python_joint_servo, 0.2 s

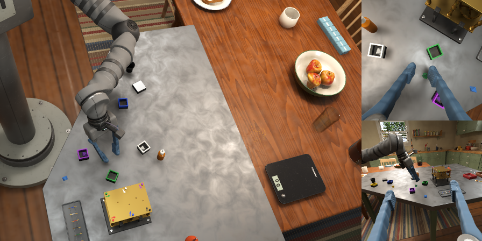R joints -11 29 25 124 124 -75 142, 455 -263 1031, 60 80 -7, 80 -59 11, 124. L joints 66 21 -67 92 83 -111 -87, 634 56 917, 39 -3 -92, -8 -100 0, 29. Camera 1018 -312 2192, -22 44 -87, 69 70 18
right.servo_j([-0.188, 0.499, 0.444, 2.167, 2.170, -1.315, 2.487])
right.gripper.move(0.124)
left.servo_j([1.146, 0.360, -1.174, 1.602, 1.451, -1.938, -1.518])
left.gripper.move(0.029)

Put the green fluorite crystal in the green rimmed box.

left.servo_j([1.137, 0.334, -1.190, 1.596, 1.439, -1.940, -1.473])
